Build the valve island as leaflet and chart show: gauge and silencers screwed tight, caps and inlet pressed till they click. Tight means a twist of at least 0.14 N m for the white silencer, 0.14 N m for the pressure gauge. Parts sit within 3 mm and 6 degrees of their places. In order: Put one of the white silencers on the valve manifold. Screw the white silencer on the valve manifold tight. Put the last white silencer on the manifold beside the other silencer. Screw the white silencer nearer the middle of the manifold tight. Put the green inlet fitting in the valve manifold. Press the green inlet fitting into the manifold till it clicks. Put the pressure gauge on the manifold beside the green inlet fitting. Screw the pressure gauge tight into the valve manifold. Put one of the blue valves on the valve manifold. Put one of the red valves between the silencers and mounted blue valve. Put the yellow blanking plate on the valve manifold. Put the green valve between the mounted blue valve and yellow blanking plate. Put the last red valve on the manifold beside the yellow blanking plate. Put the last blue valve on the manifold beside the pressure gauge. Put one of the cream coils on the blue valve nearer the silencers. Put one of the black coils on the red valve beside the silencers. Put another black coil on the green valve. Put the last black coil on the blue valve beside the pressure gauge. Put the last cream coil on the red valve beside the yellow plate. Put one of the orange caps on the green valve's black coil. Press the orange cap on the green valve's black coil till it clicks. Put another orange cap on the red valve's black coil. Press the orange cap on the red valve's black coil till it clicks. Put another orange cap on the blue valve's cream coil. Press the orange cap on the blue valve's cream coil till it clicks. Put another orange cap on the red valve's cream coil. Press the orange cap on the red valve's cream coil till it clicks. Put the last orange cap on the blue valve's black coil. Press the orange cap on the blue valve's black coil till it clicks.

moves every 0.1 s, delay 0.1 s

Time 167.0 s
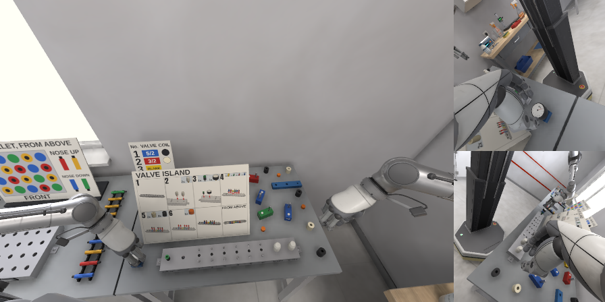C543 R583640316501600500402501482019t516533634i526568636m507567635r489543571e649559254 L417670304500600500410500544049t513482634i526416635m507417636r489456572e348566270 E511543

L500499498
hold
hold
hold
L500505499
L500511500500499499500
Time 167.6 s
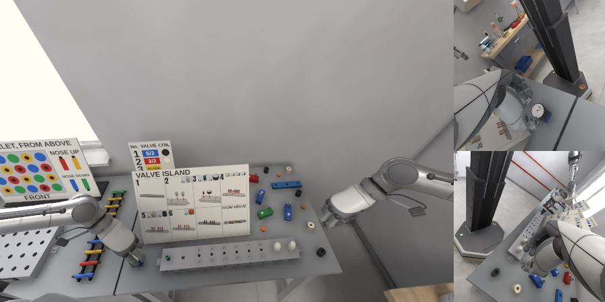C543 R583640316501600500402501482019t516533634i526568636m507567635r489543571e649559254 L417670304500600500410500544049t513482634i526416635m507417636r489456572e348566269 E511543

L500517500
L500519499
L500517499
L500512499
L501506499
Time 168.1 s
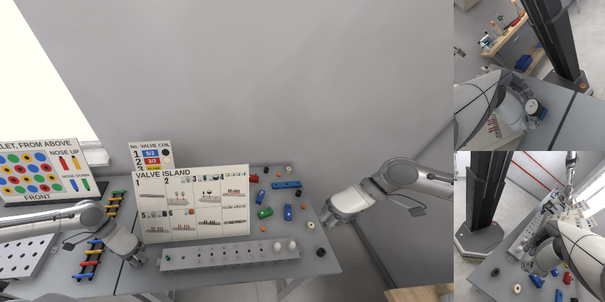C543 R583640316501600500402501482019t516533634i526568636m507567635r489543571e649559254 L417679304501600500410501544049t513482634i526416635m507417636r489456572e350573269 E511543

hold
hold
hold
Lt501496500i500503500m500504500
Lt501495500i500505500m500505500
Lm500505500
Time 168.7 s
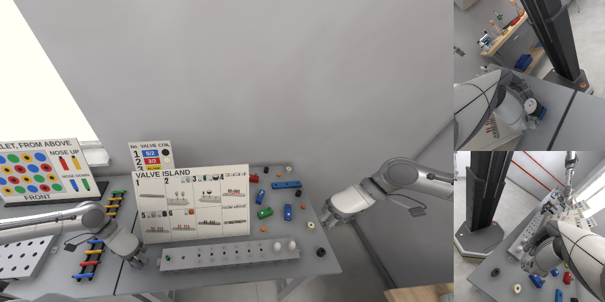C543 R583640316501600500402501482019t516533634i526568636m507567635r489543571e649559254 L418680304501600500410500544046t514480634i526418635m507419636r489456572e350575269 E511543

Lt501496500i500505500m500505500
Li500505500m500505500
Lt500497500m500505500
Lt500501500i500505500m500506500
Lt500499500i500501500m500501499
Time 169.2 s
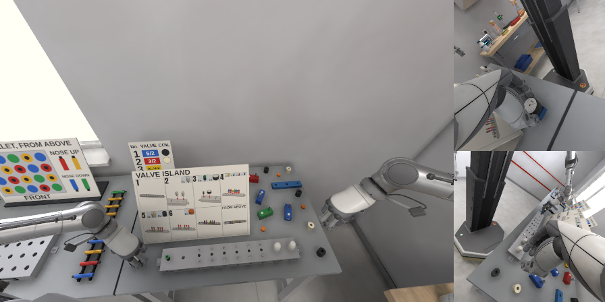C543 R583640316501600500402501482019t516533634i526568636m507567635r489543571e649559254 L418680304501600500410500544035t514477634i526425635m507425636r489456572e350575269 E511543

Lt501491498i500503499m500504498r500500498
L499499499t502481496i499505498m500506497r500500497
L500495499t502477495i499509498m500509497r500500497
L500488499t502479495m500510497r500500497
L502478499500501500500t501480495i499511498m500511497r500500497
